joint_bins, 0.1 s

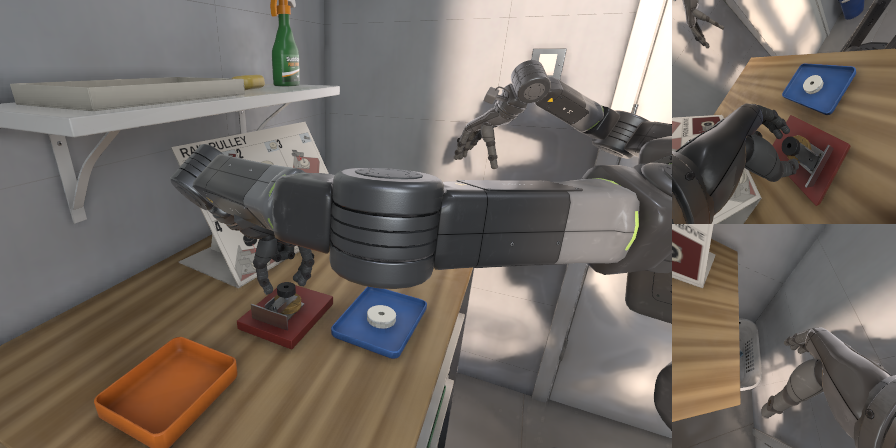R joints 98 28 -65 101 -123 99 -118, 566 -84 184, 0 0 -100, 100 0 0, 96, tips 15 -12 123, 21 106 124, 4 106 125, -13 107 122, -28 104 102. L joints 122 76 -117 64 133 -94 -102, 434 523 74, 1 0 -100, -2 100 0, 42, tips 15 -18 124, 23 -75 125, 6 -75 125, -10 -40 66, -21 -39 60. Torso joints 171. Base. Camera -93 742 419, 79 -48 -39, -52 -86 0

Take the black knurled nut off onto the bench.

128 128 128 128 128 128 128 255 128 128 128 128 128 128 128 128 128 128 128 128 128 128 128 130 115 118 120 122 111 87 112 128 128 128 128 128 128 128 128 128 128 128 128 128 128 128 127 128 128 128
